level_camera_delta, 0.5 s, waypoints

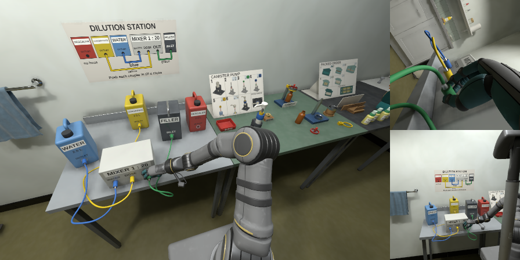R -209 608 382, -54 81 20, -83 -49 -27, 11, tips 12 26 104, 21 50 105, 5 50 105. Base. Camera 658, 0 65 76, 100 0 0

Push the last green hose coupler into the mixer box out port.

R496501502511503462489t504527489i497488495m499488494 B500500500
